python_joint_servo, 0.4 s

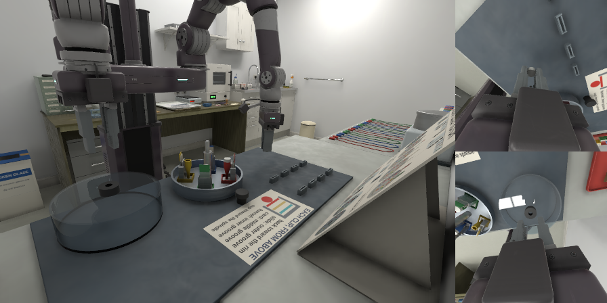R joints 14 17 38 102 0 23 -14, 385 -272 1001, 0 0 -100, 0 -100 0, 28. L joints 4 36 41 88 -2 14 45, 419 216 896, 1 1 -100, 73 -68 0, 17. Torso joints 823. Base. Camera 815 -388 1129, -65 68 -34, 71 70 3
right.servo_j([0.250, 0.293, 0.669, 1.776, -0.009, 0.406, -0.238])
right.gripper.move(0.028)
left.servo_j([0.071, 0.634, 0.724, 1.536, -0.027, 0.241, 0.778])
left.gripper.move(0.017)
torso.move(0.823)
base.move(0.000, 0.000, 0.000)

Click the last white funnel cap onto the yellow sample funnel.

right.servo_j([0.250, 0.293, 0.669, 1.776, -0.007, 0.405, -0.241])
left.servo_j([-0.125, 0.496, 0.725, 1.655, 0.009, 0.265, 0.108])
left.gripper.move(0.010)
